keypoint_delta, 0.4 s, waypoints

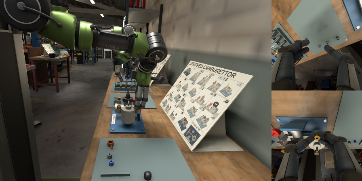R 22 233 589, -11 99 -2, 19 0 -98, 7, tips 0 -14 144, 12 9 146, -12 11 146. L -50 186 878, 14 97 19, -56 23 -79, 40, tips 0 29 146, 12 -28 146, -12 -28 146. Base. Camera 331, 2 28 96, 100 -6 0

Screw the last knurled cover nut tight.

R501500499513500494487498511t500508497i500493497m500491496 L500500500498501497503499504t500500500i500500500m500500500 B500500500
